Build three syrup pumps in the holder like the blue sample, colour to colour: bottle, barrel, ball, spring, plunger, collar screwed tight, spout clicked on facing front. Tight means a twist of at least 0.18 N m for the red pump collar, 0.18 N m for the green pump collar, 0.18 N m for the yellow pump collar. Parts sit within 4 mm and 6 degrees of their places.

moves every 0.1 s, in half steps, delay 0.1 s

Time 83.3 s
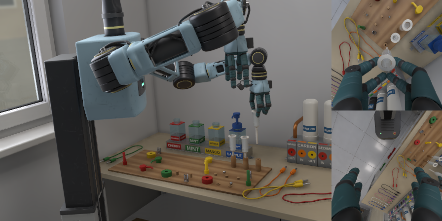C514 R548555562500600500502500600112t519434631i519566631m481566631r481434631e523511490 L584603652500600500485500599021t519518630i519481631m481493627r481507627e510564667

L462402600e471418571
L454420612e457430568
L448434619
L440448622
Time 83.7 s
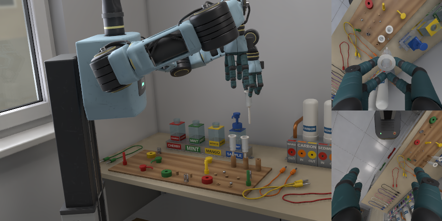C514 R548555562500600500502500600112t519434631i519566631m481566631r481434631e523511490 L579587667500600500485500599021t519518630i519481631m481493627r481507627e506553678

L434460623
L428470623
L423480623
L418488621
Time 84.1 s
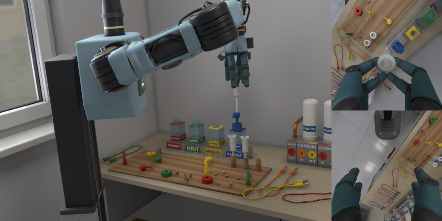C514 R548555562500600500502500600112t519434631i519566631m481566631r481434631e523511490 L570580687500600500485501599021t519518630i519481631m481493627r481507627e496547687

L412496617
L408504612
L409508605
L433506573
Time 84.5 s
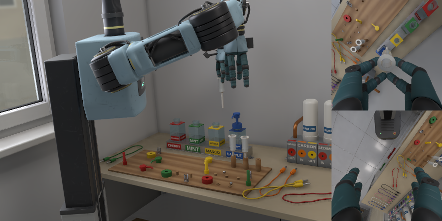C514 R548555562500600500502500600112t519434631i519566631m481566631r481434631e523511490 L557579707500600499485501599021t519518630i519481631m481493627r481507627e482541693

L460502538
hold
L494498500
hold
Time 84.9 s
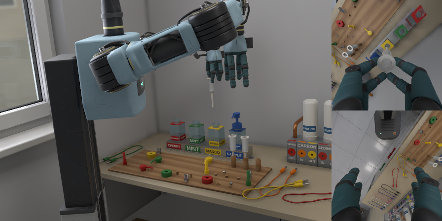C514 R547555562500600500502500600112t519434631i519566631m481566631r481434631e523511490 L548580716500600500485500599021t519518630i519481631m481493627r481507627e475535695

hold
hold
hold
Re502502504 Le507522497
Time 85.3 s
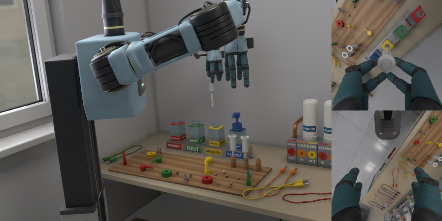C514 R548555562500600500502500600112t519434631i519566631m481566631r481434631e523511490 L548580716500600500485500599021t519518630i519481631m481493627r481507627e475535695

Le511536495
Le515548494
Le518558490
Le524568486
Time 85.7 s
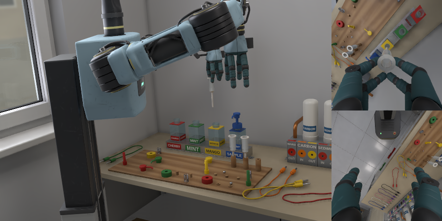C514 R548555562500600500502500600112t519434631i519566631m481566631r481434631e523511490 L549580716500600500486500599021t519518630i519481631m481493627r481507627e476539695

L495500498e529570481
Le524552484
hold
hold
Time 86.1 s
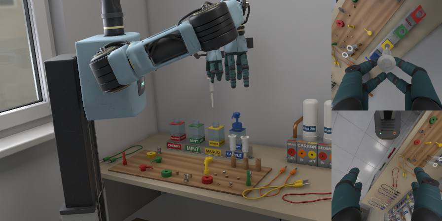C514 R548555562500600500502500600112t519434631i519566631m481566631r481434631e523511490 L548580716500600500485500599021t519518630i519481631m481493627r481507627e479549692

Lt500492498i500514495
hold
hold
L463512531e466482512
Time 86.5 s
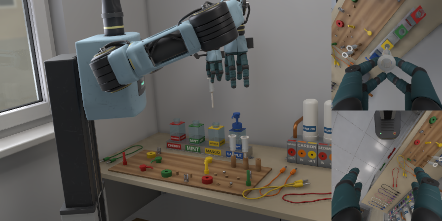C514 R548555562500600500502500600112t519434631i519566631m481566631r481434631e523511490 L548580716500600500485500599021t519518631i519481631m481493627r481507627e480550692

L431524559e438476517
L407538580
L402546582
L413562567
